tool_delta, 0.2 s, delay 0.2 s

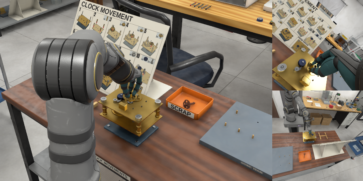R -22 559 790, -6 99 13, 63 -6 77, 5, tips 13 29 105, 21 47 106, 5 47 105. Base. Camera 702, 0 57 82, 100 1 0

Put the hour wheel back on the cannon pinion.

R501501502500485499495t501507498i499497499m500497499 B500500500
